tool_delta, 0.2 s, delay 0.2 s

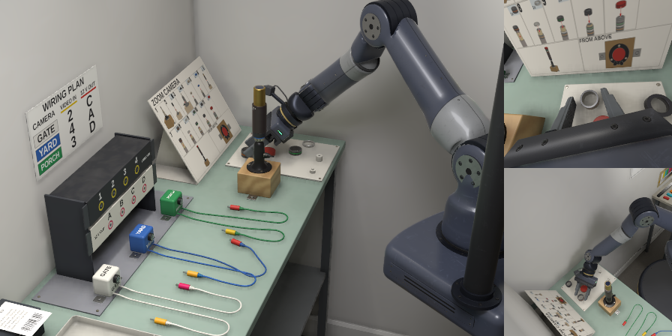R -8 887 1703, -74 67 4, 6 1 100, 50. Camera 912, 0 49 87, 100 0 0

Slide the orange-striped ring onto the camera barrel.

R497500509500500500500
